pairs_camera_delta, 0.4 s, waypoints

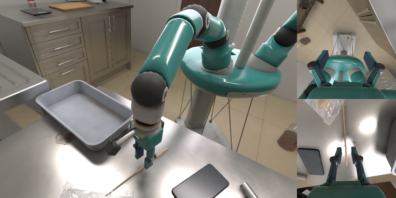R -13 166 476, -6 79 61, -66 -49 57, 28. L 539 -98 490, -6 79 61, -98 7 -19, 96. Camera 465, 6 -79 -61

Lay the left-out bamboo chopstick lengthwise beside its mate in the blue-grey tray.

R: position x=-1 y=+26 z=+17 rotation rx=+0.1 ry=+0.0 rz=+0.0 | L: position x=+0 y=+0 z=+0
